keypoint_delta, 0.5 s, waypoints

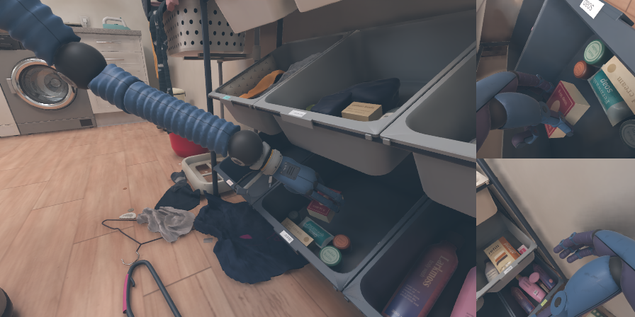R 16 -27 -71, 43 37 82, 86 10 -50, 116, tips 15 -27 139, 23 111 142, 6 111 142, -11 111 137. L 198 320 498, 61 68 41, -63 10 77, 56, tips 15 -33 144, 25 -104 144, 6 -104 145, -9 -23 72. Camera 537, -1 38 93, 100 2 0

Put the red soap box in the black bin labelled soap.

R500500500500500500500499500 L530532519501509482483512505t500494499i499506501m500506500r500500500
